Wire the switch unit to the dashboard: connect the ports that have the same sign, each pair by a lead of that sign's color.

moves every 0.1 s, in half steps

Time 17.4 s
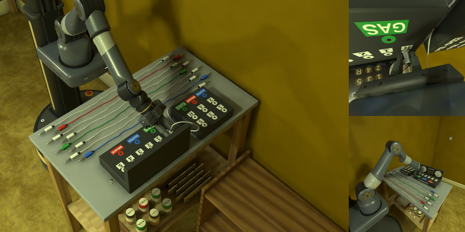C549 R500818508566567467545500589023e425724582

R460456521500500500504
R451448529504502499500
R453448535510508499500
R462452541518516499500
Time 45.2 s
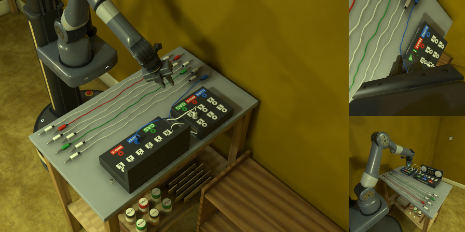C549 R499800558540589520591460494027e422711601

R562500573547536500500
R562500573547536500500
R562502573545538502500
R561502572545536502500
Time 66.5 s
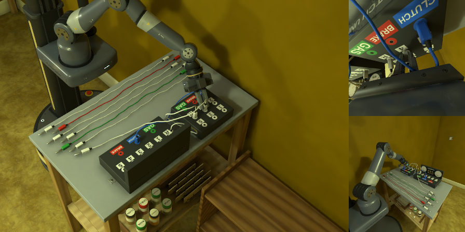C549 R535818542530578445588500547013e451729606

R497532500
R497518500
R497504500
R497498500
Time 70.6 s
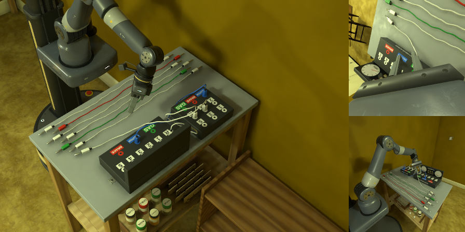C549 R458799520461587470496530595027e427716595

R405500454510466546500
R408504457508468544500
R415512459510468543500
R424522462508470539500
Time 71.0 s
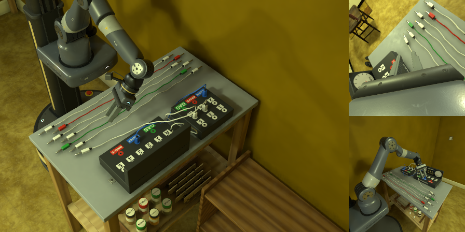C549 R439801511443574465464516592027e425718590

R435536468509476533500
R446548474506480527500
R456562479505484520500
R467566485502490514500
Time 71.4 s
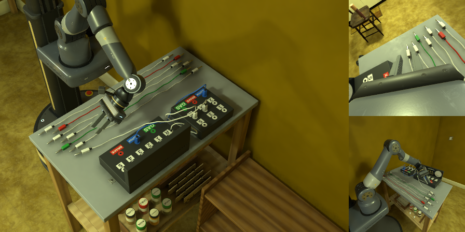C549 R427811504434563459448502586027e426723584

R481554491
R492532497
R494514500
R499504501500498500500
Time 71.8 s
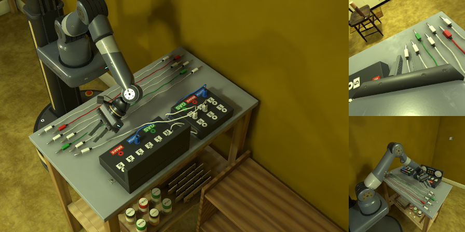C549 R424819503433561458447500585027e427727580

hold
R499498501
hold
hold
R489512491
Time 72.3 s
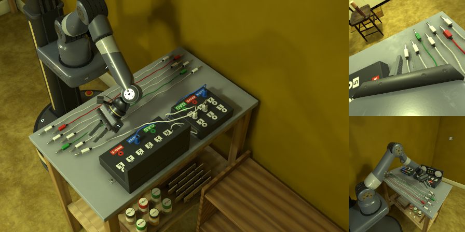C549 R424819503433561457446500584027e427727580

R478526479
R475534476500498500500
R478536479
R481532485500498500500
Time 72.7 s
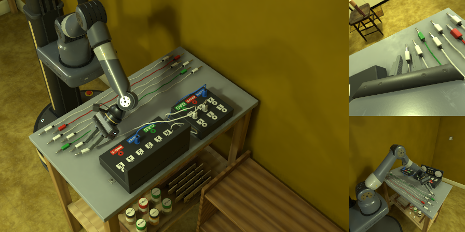C549 R420826498434561457445500584027e426731575

R483528491
R490518495
R492514497
hold
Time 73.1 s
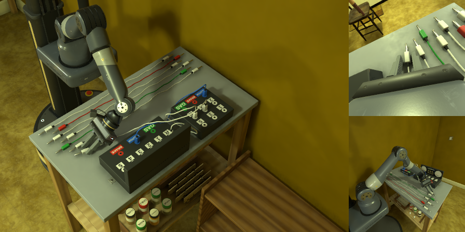C549 R417831497434561457445499583027e426734572

hold
R499500501
R499500501499500499473
hold
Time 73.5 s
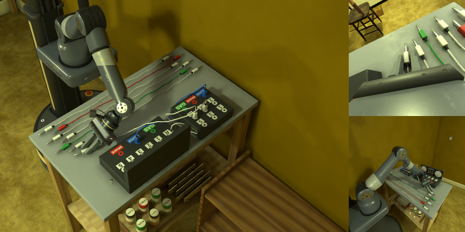C549 R417831497434561456445500583016e426734572

hold
hold
hold
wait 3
R503466503500500497500
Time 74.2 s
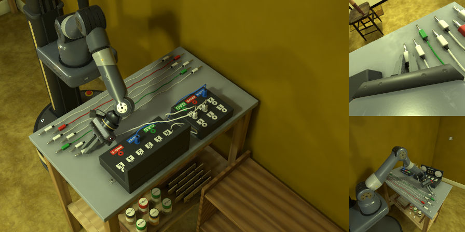C549 R417831497434561456445500583013e426734572

R508432506500504492500
R512414510501514477500
R515412510501522460500
R518418505502524452500
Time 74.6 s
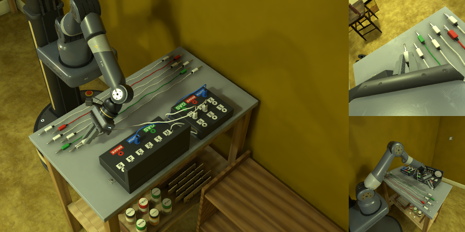C549 R420815498442572462454508588013e420723580

R521428502502526452500
R526438498500526453500
R531442493500524456500
R534450490500522459500
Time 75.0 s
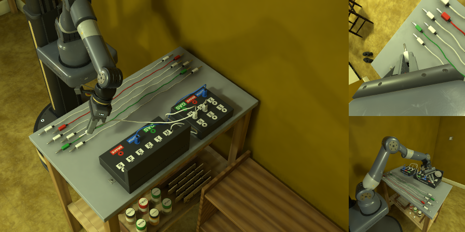C549 R426801498464589472476520595013e413716585

R539458486500522459500
R543464482500522459500
R546472479501520460500
R549480476502520458500
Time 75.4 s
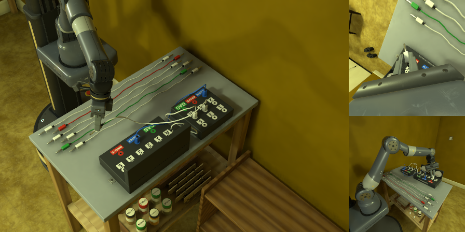C549 R435793494488596476499524597013e410716584

R556486472500522456500
R559494467500526453500
R564498466500526450500
R564500466500526450500
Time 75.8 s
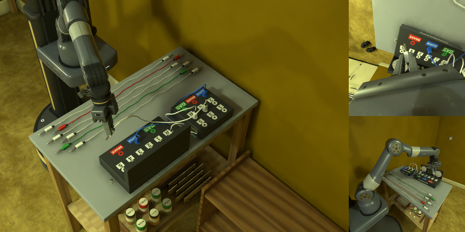C549 R448792487517596477524519595013e409720579

R562502464500526450500
R556510467500524453500
R549518474500522459500
R540532479500518467500
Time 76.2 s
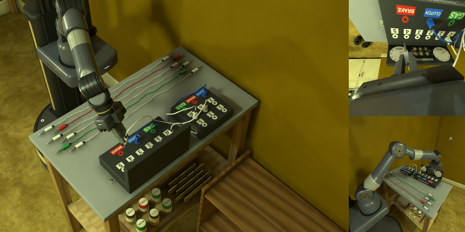C549 R461794480544585472546506589013e409724575

R530544483498514474500
R520552489499508484500
R509550495500504492500
R503540500500502497500
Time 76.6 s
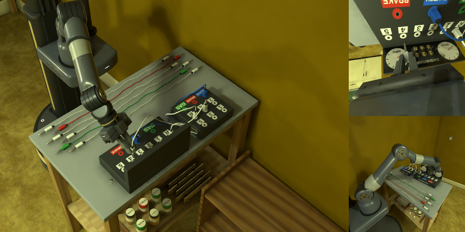C549 R466805477552579468552500585013e410728571

R499526501
R500514503
hold
hold
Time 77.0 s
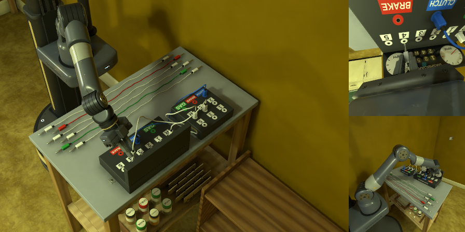C549 R466809477552579468553500585013e411729570

hold
hold
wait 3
R500498503
hold
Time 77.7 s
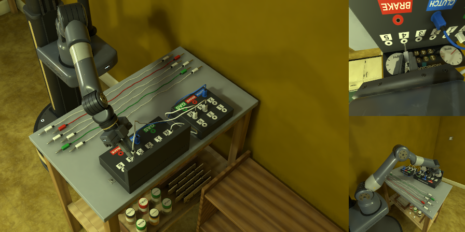C549 R466809477552579468553500585013e411729570

hold
hold
R499502501
R500506503
R500508503
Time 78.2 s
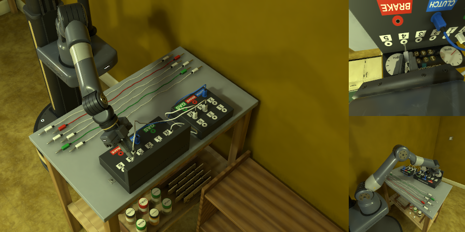C549 R466809477552579468553500585013e411729570

R499510501
R499512501
R499512501
hold
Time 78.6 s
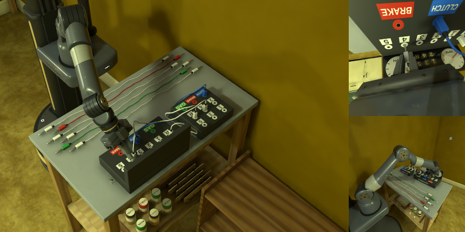C549 R466812477552579468553500585013e411730569

R499502501
hold
hold
R499506501
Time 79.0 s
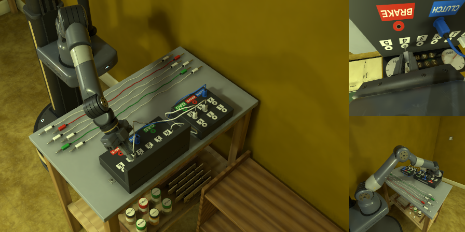C549 R466813477552579468553500585013e411730569

R499516501
R499522501
R499526501
R499528501
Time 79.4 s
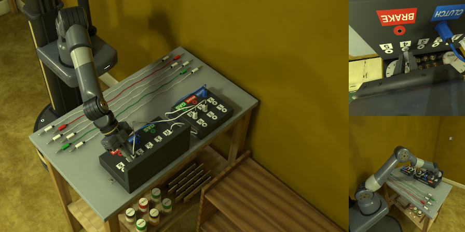C549 R466816477552579468553500585013e411731568

R501532501
R501534501
R501532501
R499534501
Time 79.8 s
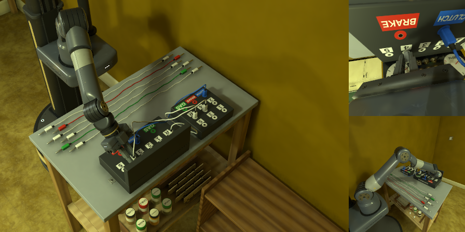C549 R466818477553578467553500585013e412732567

R500532503
R500518503
R500504503
R500498503
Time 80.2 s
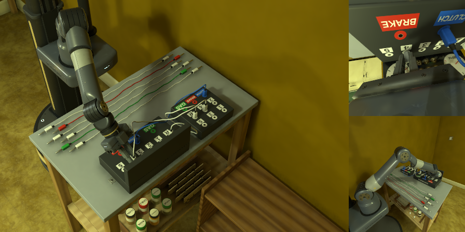C549 R466818477553578467553500585013e412732567

R500494503
hold
hold
hold
R499494501501500501510
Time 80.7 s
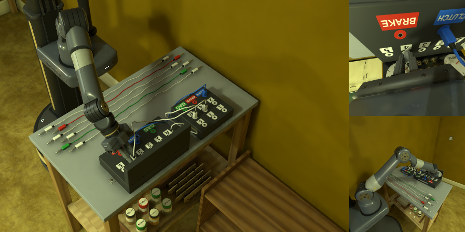C549 R466818477552579467553500585013e412732567

hold
hold
hold
R491488508
